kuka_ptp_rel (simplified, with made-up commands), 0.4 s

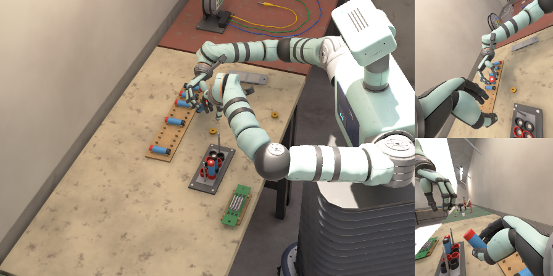R joints 19 58 -2 92 142 -72 10, 482 -291 132, -15 83 -54, 92 32 24, 16, tips 13 24 104, 18 52 105, 3 53 105. L joints 104 23 -73 84 103 -66 39, 460 -167 207, 0 0 -100, -41 91 0, 30, tips 13 -18 104, 18 -61 105, 3 -60 105. Torso joints 246. Base. Camera 625 1115 1422, -8 -70 -71, -99 16 -5

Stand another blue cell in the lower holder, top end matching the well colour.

R: PTP_REL {A1 -15.17, A2 -6.37, A3 1.75, A4 18.91, A5 -7.24, A6 29.14, A7 13.37}
R: GRIP(0.8)
L: PTP_REL {A1 0.38, A2 -8.95, A3 2.93, A4 -10.29, A5 4.88, A6 -1.42, A7 -11.50}
L: GRIP(30.0)
